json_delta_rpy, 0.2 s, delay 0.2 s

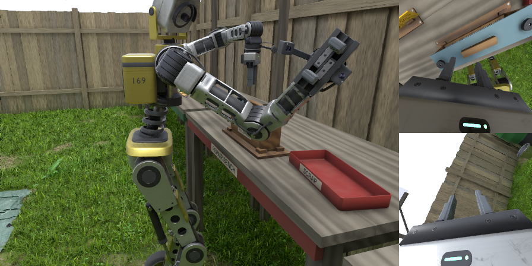R 253 -680 375, -53 -84 12, -53 22 -82, 45. L 378 88 236, 0 0 -100, -48 -88 0, 45. Base. Camera 16 -1108 404, 11 95 -30, 99 -12 0

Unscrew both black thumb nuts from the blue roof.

{"right": {"position": {"x": 39.3, "y": 41.8, "z": 27.4}, "rotation": {"roll": -13.5, "pitch": 13.9, "yaw": 9.9}}, "left": {"position": {"x": -6.9, "y": 29.1, "z": -2.6}, "rotation": {"roll": -0.2, "pitch": -0.1, "yaw": -7.2}}}
